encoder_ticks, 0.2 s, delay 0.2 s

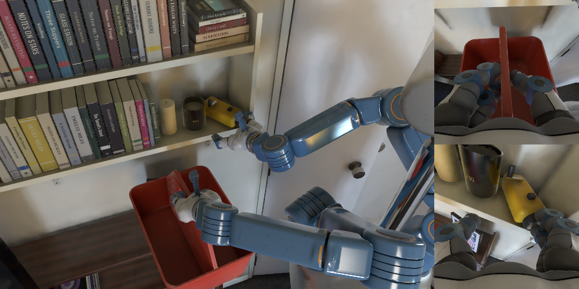R joints -50 57 49 95 64 -74 3, 261 397 475, 77 54 -35, 62 -76 20, 79, tips 0 -51 116, 15 50 118, -15 50 118. L joints 33 -60 -49 130 1 44 23, 24 494 442, 71 38 -59, 47 -88 0, 2, tips 0 12 115, 15 -15 116, -16 -9 119. Torso joints 455. Camera -539 396 1182, 72 4 -69, 6 -100 0
1478,2702,2603,3132,2778,1201,2082,79,0,-51,116,15,50,118,-15,50,118,2427,1365,1488,3525,2059,2549,2306,2,0,12,115,15,-15,116,-16,-9,119,455

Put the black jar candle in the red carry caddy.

1425,2744,2584,3046,2792,1162,2075,79,0,-51,116,15,51,118,-15,51,118,2429,1364,1491,3525,2059,2551,2307,0,-1,-10,96,14,3,104,-11,10,107,455
